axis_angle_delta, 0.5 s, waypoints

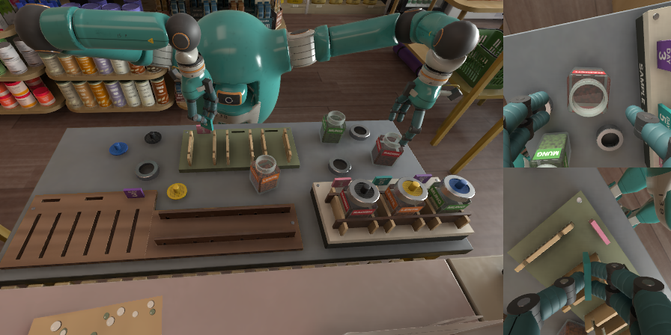R 337 -88 114, -4 9 -99, -81 58 9, 0, tips 0 -9 144, 12 9 146, -12 8 146. L 426 437 128, 1 -1 -100, 97 -26 1, 82, tips 0 50 145, 12 -49 147, -12 -49 147. Base. Camera 916 -33 595, -63 9 -77, 10 99 4

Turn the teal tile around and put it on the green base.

right position: -3.1 6.7 -0.9; rotation: 0.09 -0.07 0.99 25.4; thumb: 0.0 2.7 -1.7; index: 0.0 -2.2 -1.2; middle: 0.0 -2.5 -1.4
left position: 0.0 0.0 0.0; gripper: 8.3; thumb: 0.0 0.0 0.0; index: 0.0 0.0 0.0; middle: 0.0 0.0 0.0
base: 0.0 0.0 0.0
